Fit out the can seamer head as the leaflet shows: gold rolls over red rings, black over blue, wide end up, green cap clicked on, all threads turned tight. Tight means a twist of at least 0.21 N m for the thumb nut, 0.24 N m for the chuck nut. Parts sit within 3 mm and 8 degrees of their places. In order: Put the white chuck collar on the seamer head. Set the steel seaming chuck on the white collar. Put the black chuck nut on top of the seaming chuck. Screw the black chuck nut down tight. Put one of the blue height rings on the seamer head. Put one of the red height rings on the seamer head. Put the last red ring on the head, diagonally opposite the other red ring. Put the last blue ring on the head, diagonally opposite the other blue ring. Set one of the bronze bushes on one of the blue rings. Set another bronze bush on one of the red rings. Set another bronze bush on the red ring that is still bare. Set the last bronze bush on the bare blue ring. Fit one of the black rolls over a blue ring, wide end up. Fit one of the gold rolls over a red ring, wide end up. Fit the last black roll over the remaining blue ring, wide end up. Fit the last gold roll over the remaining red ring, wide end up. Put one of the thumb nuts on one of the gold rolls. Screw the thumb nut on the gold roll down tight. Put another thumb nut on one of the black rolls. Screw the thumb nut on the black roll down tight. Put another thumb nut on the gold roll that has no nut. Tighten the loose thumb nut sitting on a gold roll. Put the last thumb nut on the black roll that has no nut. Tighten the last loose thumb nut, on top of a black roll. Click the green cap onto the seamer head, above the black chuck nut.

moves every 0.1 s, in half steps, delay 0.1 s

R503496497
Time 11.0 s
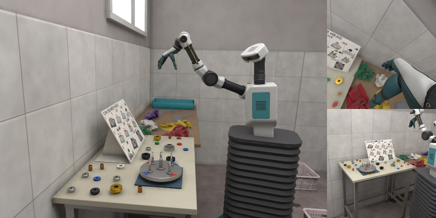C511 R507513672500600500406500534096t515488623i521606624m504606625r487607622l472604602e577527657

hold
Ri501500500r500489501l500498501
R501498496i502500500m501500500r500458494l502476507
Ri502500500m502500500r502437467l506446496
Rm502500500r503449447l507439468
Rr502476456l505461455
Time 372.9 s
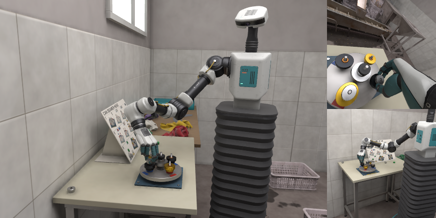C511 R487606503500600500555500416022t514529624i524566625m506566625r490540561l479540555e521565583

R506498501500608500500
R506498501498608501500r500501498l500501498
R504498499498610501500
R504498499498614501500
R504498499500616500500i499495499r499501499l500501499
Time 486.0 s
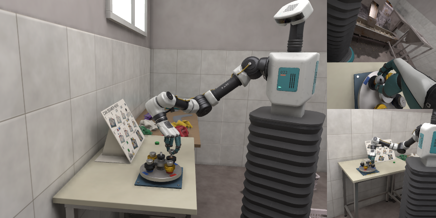C511 R512602523500600500570500429022t515527624i523564626m506565626r490543556l478542551e554560586

R504512501
R504506501
hold
R504498501
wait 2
R502498501500542500500
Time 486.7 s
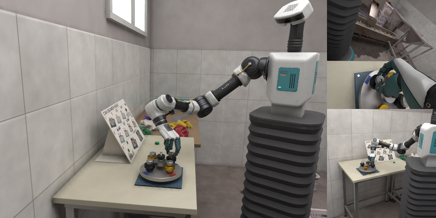C511 R512605523500600500570500429022t514527624i523564626m506565626r490543556l478542551e555561585

R502498501502586501500t502510497
R503498503500602500500
R503498503500596500500m500494498
R502498501500590500500t502511498i499493498
R502498501500588500500m500492497
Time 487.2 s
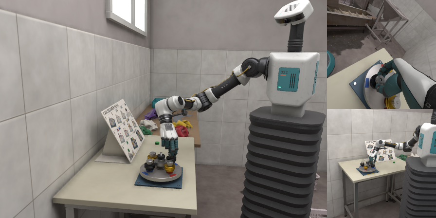C511 R512605523500600501516500401022t514528624i524565626m506566626r490543556l478542551e558557605

R504498501499588502500
R504500501499588502500
R502500501500594500500
R502500501502602501500
R501500503502610501500t502509498m500493498
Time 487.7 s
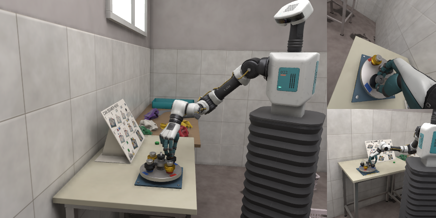C511 R512605522501600499443500418022t514528624i524565626m507566626r490543556l478542551e569565610

R501500503502616501500
R501500503502620501500
R504500501504626500500
R504500501504628500500t498509497m499496498
R504500501503628499500
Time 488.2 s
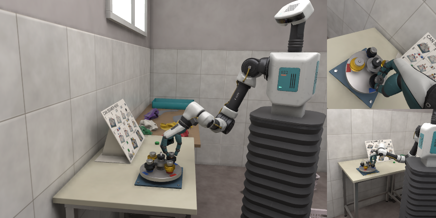C511 R512605523500600499401501516022t517527625i524565626m507565625r490543556l478542551e588585571

R504496501502582501500t499506499i499496499m500498499
R506490502502490501500t501501500i500501500m501500500
R506484502502412501500t502499500i500503500m501502500
R505482504502378501500t501497500i500505500m500504500
R504484501500374500500t500494500i500507500m500507500r500499502l500499501
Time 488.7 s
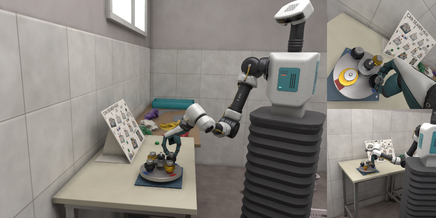C511 R512605523501600500406501534026t517525625i524566626m507566625r490543556l478542551e588584568

R503490497500374500500t499496500i500506499m499506500r500497503
R502494494498378499500t499498500m499503500r500498506l500498505
R504496495498386499500i500500499r500499504
R504494495496392499500t499501500i500499500r500500503
R503494497496400499500r500500502l501500502
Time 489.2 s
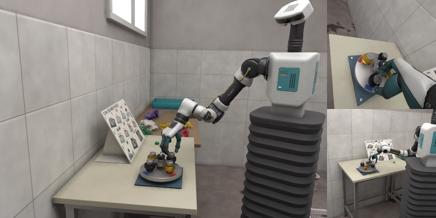C511 R512603523500600502424501435037t516521625i524573625m506572625r490540561l478539555e574571604

R501494496496408499500r500500502
R501494496496414499500t500505500i500497500m500495500r500500504l501500503
R501496496498414499500t500506500i500491500
R499498497498414499500i500496500m500495500
R501502498498410499500t500505500i500496501m500501500
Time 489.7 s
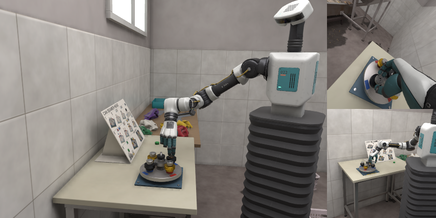C511 R512603523500600501503501400027t515526625i524568625m506570626r490540566l479539559e558556607

R503504499498402499500t500502499i499500500m500498499
R503506499498398499500t500506498i499497499m500496498r500500498l500500498
R503502497500452500500t500509497i499496498m500493498r500500497
R503500499502534501500l501500497
R504498501502586501500t499511497m500496499r500500497
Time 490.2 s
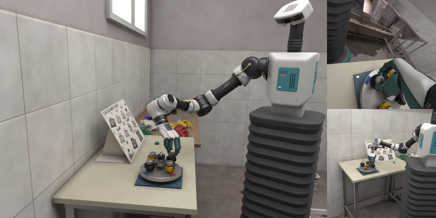C511 R512605523500600500563500422023t516528624i523566625m506567625r490540564l479539558e556561589

R504498501500598500500r500500497l501501498
R503500499500594500500l500500498
R501498498499590502500t502509498m500494498r500500497l500500498
R501498498499588502500
R501500498499588502500i499496499m500493498r500501497l500501498
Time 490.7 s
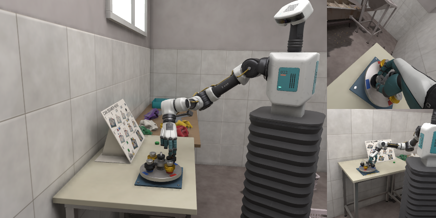C511 R512605523500600501484501401023t515530623i524567625m506569625r490540560l479540554e562557611

R501500498499594502500
R501498498499602502500
R500498500501608503500t499508498r500501498l500501498
R500500500502614501500
R500500500502622501500
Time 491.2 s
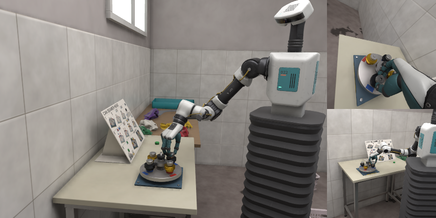C511 R512605523501600500421500439023t517530624i524567625m506568625r490541558l479541552e576573603

R499500502502626501500m500495499r499501499
R499498502504628501500
R499498504504628501500
R500498504504618501500
R502498505503576503500
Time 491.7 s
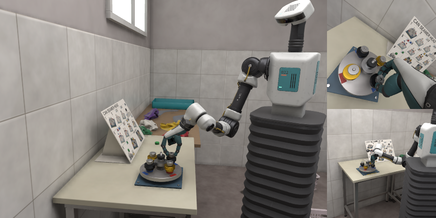C511 R512605522501600499413502550023t517529624i524566625m506567625r490542556l478541551e587583561

R502498505503532503500
hold
hold
R502492505500452500500t499507498i500498499m500497499
R502488505500402500500t499502500i500499500m500499500
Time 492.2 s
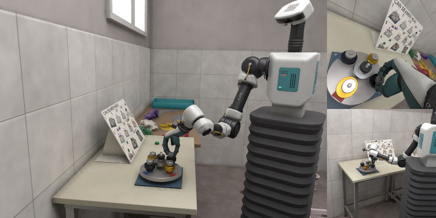C511 R512605522501600500427501568023t516529624i524566625m506567625r490542556l478541551e586582557

R502484505499376504500t500499500i500501500m500501500
R502484505499372504500t499496500i500503500m500504500
R502486501499374504500i500503500
R503490499497378503500
R503492497496384500500t500499500
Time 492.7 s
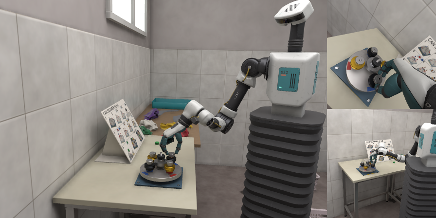C511 R512604523501600501406501467030t516525624i524570625m506570625r490542556l478541551e580578595

R504494495496390499500t500498500r500499502l500499501
R504492495496396499500i500499500
R503492497496406500500l500500501
R501492496496414500500r500500501l501500502
R501496498497414501500t499504500i500496500m500498500r500499508l501498508
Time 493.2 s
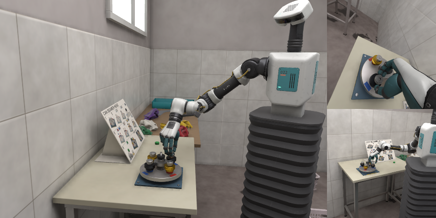C511 R512603523501600501461501408033t516523624i524571625m506571625r490541558l478541552e564559612

R501498498498414499500m500500501l501498507
R501500498498412499500i500501500m500501500
R501502498498406499500t500503500
R501504498498398499500t500503500
R501504496498422499500t500503500
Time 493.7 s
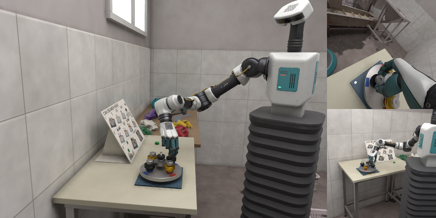C511 R512604523500600501535501406029t515527624i524570625m506572625r490540566l479539559e557558600

R504502495500500500500t500501500i500498500m500498500
R503500499502570501500t500506498i499496499m500496499r500500498l500501498
R505498504502596501500t500510497i499495499m500494498r500500497l501500497
R506496502499596502500m500496499l501501497
R505496498499592502500t502509498i500496499m500496499r500500497l501501497
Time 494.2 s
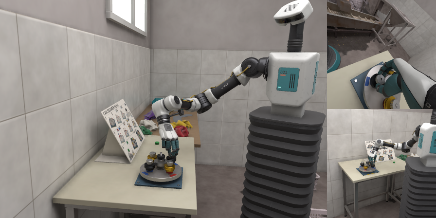C511 R512606523501600501521501402024t514530623i523568625m506570625r490540563l479539557e559557606

R503496497499588502500t502507499m500494499r500500497
R501496496499588502500l500500498
R501496496499590502500i499495499r500501497l500500498
R501498498499598502500t501508498l500500498
R501498498501604503500r500501497l500501498
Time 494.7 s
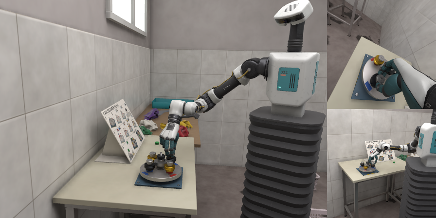C511 R512605523501600500453501412023t515530624i524568624m507569625r490540560l479540554e567562611

R499498497502612501500
R498498499502618501500
R498498499502622501500r500501499l500501499
R500498500504624501500
R500498500504626501500
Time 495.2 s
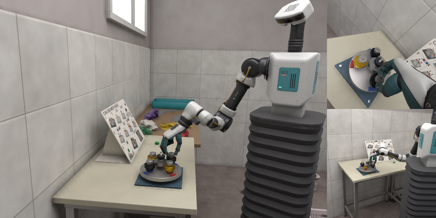C511 R512606523501600499400501490023t515529624i524568625m506567625r490542557l478541552e586583583

R500498500504622501500t500509498i499496500m500498499r500501499
R500492500502556501500t500504499i500498500m500499500
R499488502502462501500t501500500i500501500m500501500r500499500
R500486504500394500500t501498500i500503500m500503500r500499501
R502484505499374502500t500498500i500505500m500504500
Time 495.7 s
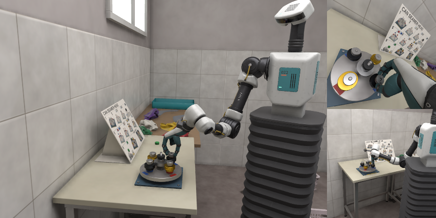C511 R512605522501600499412501548025t515527624i524567625m506567625r490543556l478542551e588584564

R504486501499372502500i500502500m500503500
R503492497499374502500i500499500m500501500
R504494495500378500500t500497500i500499500r500500502l500499501
R504494495498384499500i500501500m500501500r500499504l500500503
R506494496496392499500i500501500r500499504l500500503
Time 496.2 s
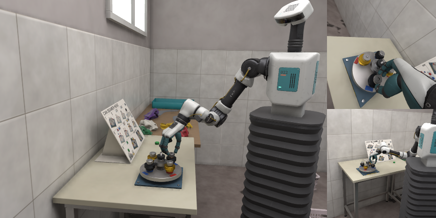C511 R511604523500600501416501446030t515525624i524570625m506571625r490542557l478542551e577575600

R506494496496402499500r500499503
R504494495496410499500r500500502l500500501
R501496496498412499500t500505500i500496500m500496500r500500505l501498505
R501498498498412499500
R501500496498412499500i500496500l501498504
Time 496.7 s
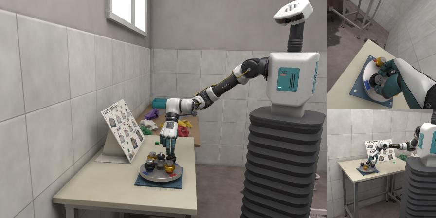C511 R512604523500600502492502400030t515525624i524570625m506570625r490540564l478540557e559556609

R503502497498408499500t500504500i500501500m500502500
R504504500498400499500t500503499i499499500m500499500r500500499
R503504499498400499500t500506498i499497499m500497499r500500497l500500498
R503500497498432499500t500509497i499495499m500494498l501500497
R503498497500472500500r500500497
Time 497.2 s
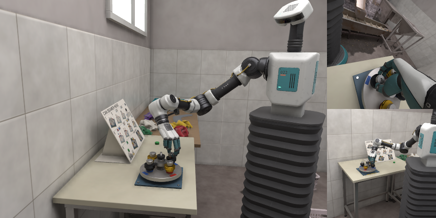C511 R512605523500600500562500421025t516529624i523568625m506570625r490541565l479539559e556561590

Rt499509498r500500497l501501497
Rm500497500
R503496499500500500500t498509498r500500497l500500498
Rr500500497l500500498
Rm500496499l500500498
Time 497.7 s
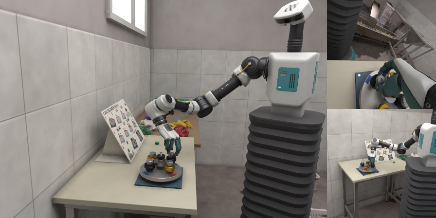C511 R512605523500600500571500430023t517529624i523566625m506568625r490541561l479540555e555561585

R503498497502524501500r500501497l500501498
R503498497502566501500
R503498499500596500500
R503498499499600502500r499501499l500501499
R501498498499594502500
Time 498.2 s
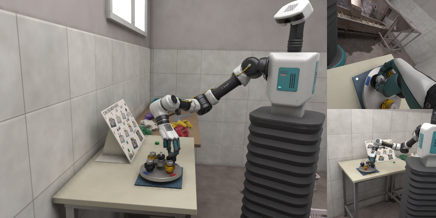C511 R512605523500600501541501409023t515529624i523566625m507568625r491541557l479541552e557559597

R501498496499588502500
R499500497499588502500r500501499
R499500497499588502500
R499498497499590502500
R499498497500598500500
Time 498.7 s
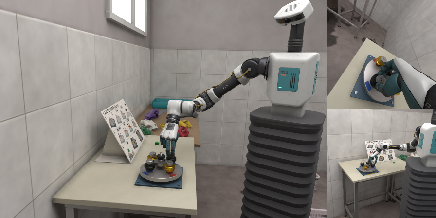C511 R512605523501600500465501406023t515530624i523567625m507569625r490542556l478541551e565560611

R498500499502606501500
R498500499502612501500
R498500499501620503500
R498500499504624501500
R500498500504624500500
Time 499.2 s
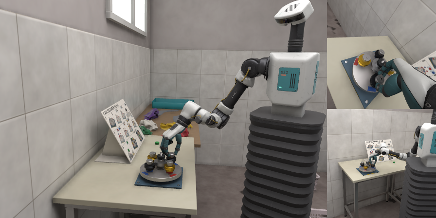C511 R512605523501600498404500473023t515529624i524567625m506567625r490543556l478541551e583581590

R500498500504626500500
R500498500504618501500t501507498m500498499
R499494502504540501500t500503500i500499500m500499500
R501488503502444501500t500499500i500501500m500501500
R502486505500386500500t501498500i500504500m500503500
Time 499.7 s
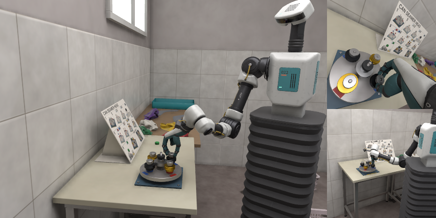C511 R512605522500600500419500558024t514528624i523567625m506567625r490543556l478541551e588583560

R502486505500372500500t500498499i500505500m500504500
R504488501499372502500i500502500
R503492497499374502500
R506494496498380499500t500498500r500499501l500499501
R506496496498388499500i500501500r500497503l500499504
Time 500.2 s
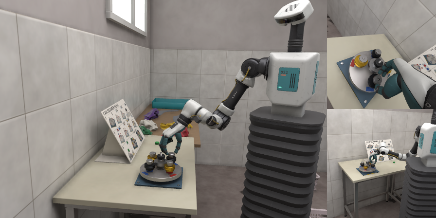C511 R511604523500600501408500460031t515525624i524570625m506571625r490543556l478541551e580579594

R506494496498394499500t500497500r500498506l500499503
R506494496498402499500r500500504
R504494495496410499500r500500503l501498503
R503496497496412499500t500503500i500496500m500495500r500500505l501499505
R501498496498412499500
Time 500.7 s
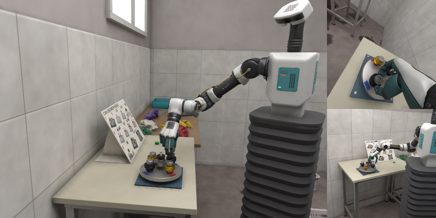C511 R512604523500600501472501404034t515522624i524571625m506571625r490541561l478540555e562557612

R501500496498410499500t500503501m500495500
R503502497499406497500t500502501i500501500m500501500
R503504499498398499500t500503501
R504504500498416499500t500504500
R504502500500492500500t500502499i500499500m500498499
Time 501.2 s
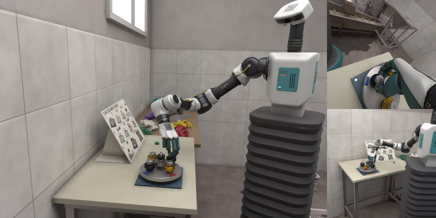C511 R511605523500600500557500418028t515527625i524570625m506570625r490540566l479539559e556561589

R504498501502566501500t500506498i500497500m500495499r500500499l500500499
R505496504500596500500t500510497i499495499m500493498r500500497l500500497
R506496500498594499500t501510498i499495499l501500497
R503496497500590500500m500493498r500500497
R503496497499588502500r500500497l501501498
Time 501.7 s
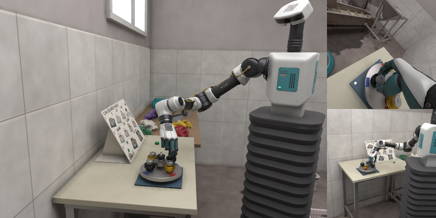C511 R512606523500600501514501401023t514530624i523568625m506568625r490540563l479539557e559558605

R503496497499588502500l500500498
R503496497499590502500r500500497l500500498
R503498497499598502500r500500497l500500498
R501498498499604502500
R501496498499612502500m499494498r500501497l500501498
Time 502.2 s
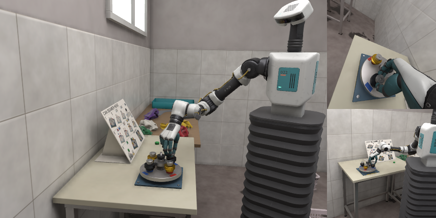C511 R512606523501600500440501420023t515529624i523568625m507568625r490540559l479540554e570566609

R501496498502618501500
R501498498502622501500
R500498500502626501500r499501499l500501499
R500498500504628501500
R500496500504630501500
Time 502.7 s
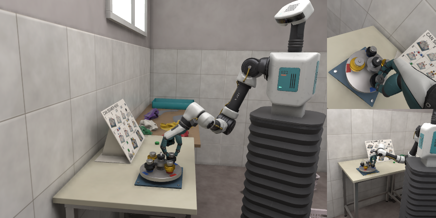C511 R512606522501600499400501509023t516529624i523567625m506566625r490541557l479541552e588585577

R500496500504598501500t499510497m500496499r500502499
R502496501502548501500
R501496503502512501500
hold
hold
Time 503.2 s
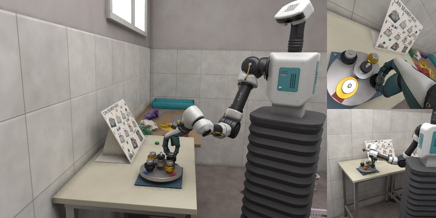C511 R512606522500600500428500569023t515528624i523567625m506566625r490543556l478541551e587582557

R501490503500450500500t500507498i500499500m500498499
R501486503500400500500t500502500m500499500
R501482503499372502500t500499500i500501500m500501500
R501482503499370502500t499497500i500503500m500504500
R502486501497372501500t499497500i500504500
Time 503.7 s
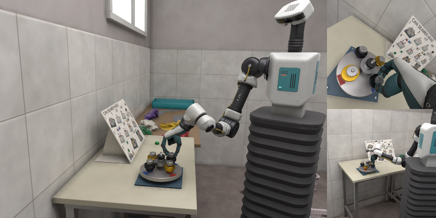C511 R512604523501600501401501511026t516525624i523567625m506566625r490543556l478541551e586584579

R503492497497374501500i500502500m500503500
R506494496497378501500
R509494495498386499500t500499500i500501500m500502500r500498504l500500503
R509492495496396499500t500499500r500499503l500499503
R507492494496406499500r500499503
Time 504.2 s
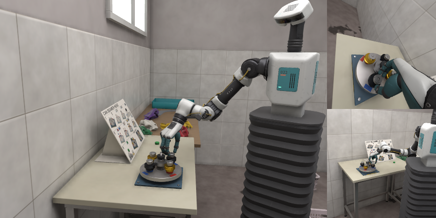C511 R511604523500600502432501426032t515523624i523570625m506570625r490543557l478541552e571568607

R504494495496410499500t500499500r500500502l500500502
R504496495498412499500t500505500i500496500m501496500r500498507l501498506
R501498496497410501500
R501500496496410500500t500505500m500496500l501499504
R503502497496404499500t500502500i500501500m499500500
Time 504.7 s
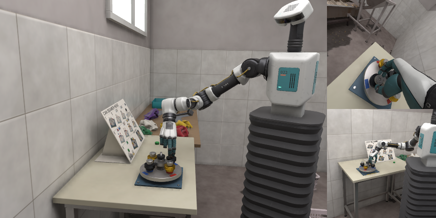C511 R511604523500600502504502400028t515526624i523570625m507569625r490540565l479539559e559556608

R505504498498398499500t500503499i500499500m500499500l500500499
R505504498498424499500t500507498i500497499m500496499r500500497l500500498
R503502497500500500500t501510497i500495499m500495498l501500497
R503500499502570501500r500500497
R506498502502596501500t499510498i499496500m500496499r500500497l501501497
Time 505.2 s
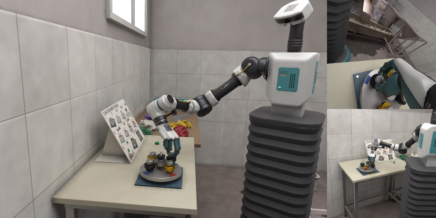C511 R511606523500600500552500414023t516529624i524567625m506567624r490540563l479539557e557560596

R506496500500594500500r500500497
R503498497500590500500t501509498r500500497l500500498
R503498497499590502500i499495499m500494498r500500497l500500498
R503498497499588502500l500500498
R503500497499592502500
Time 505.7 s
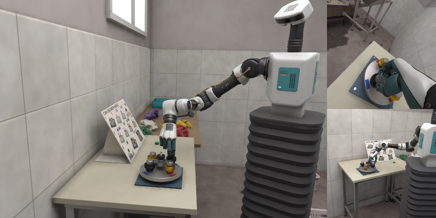C511 R512606523501600501483501402023t515530624i524567625m506568625r490540560l479540554e562558610

R501500496499598502500r500501498l500501498
R501498496499604502500
R501498498499612502500
R499498497501618503500m500496499r500501499l500501499
R499498497501624503500
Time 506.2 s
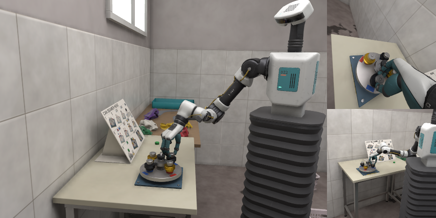C511 R512606523501600499409501458023t516529624i524567625m506567625r490541557l478541552e582581591

R500498500502626501500
R500498500502628501500m500497499r499502499
R500498500504626501500t501509498i500497499r499501500
R500494500503558503500t500504499i500499500m500499500
R501490503501462503500t500499500i500501500m500501500r501499500
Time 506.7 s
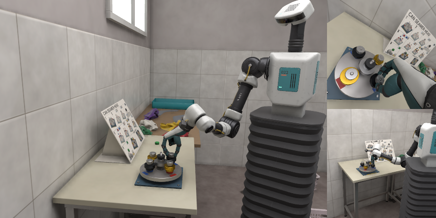C511 R512606522502600499419502558023t515529624i524567625m506567625r490542556l478542551e587583560

R502486505499398502500t501497500i500503500m500502500r501499500
R502484505499376504500t500496500i500505500m500504500
R501486503499374504500i500504500
R503490499497376501500m500502500
R503492497497380501500t499498500r500499502l500499504
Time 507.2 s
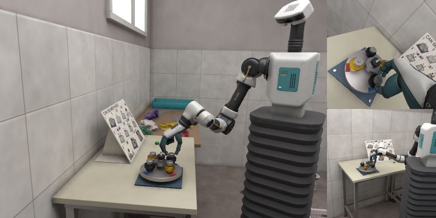C511 R511604523501600501401501484031t516524624i524571625m506571625r491541556l478542551e585583584

R504492495496388500500r499499506l500499503
R506494496496394499500m500501500l501498506
R504492495496402499500t500499500l500500503
R501492496496408499500r500500502l500500503
R501494496498412499500t500505500i500495500m500496500r500500504l500499503
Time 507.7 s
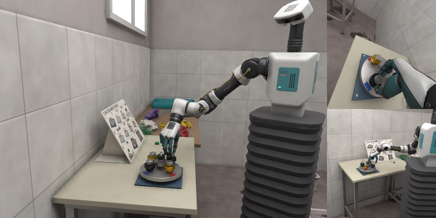C511 R512604523500600502457502410034t515522624i524572625m506572625r490540562l479540556e565561611

R501498498498414499500t500504500l501499503
R501500498498412499500t500504500i500495500m500496500
R501502498498408499500t500504500i500499500m500501500
R503504499498400499500i500501500
R503504499498402499500t500499500i500499500m500499500
